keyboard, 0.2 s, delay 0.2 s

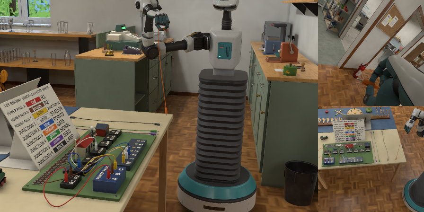R 34 146 2112, 27 91 -30, 60 -40 -69, 0, tips 18 35 106, 19 56 108, 7 45 62, -10 44 55, -22 42 50. Base. Camera 1416, 1 26 96, 100 -2 0

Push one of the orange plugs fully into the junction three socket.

> x1
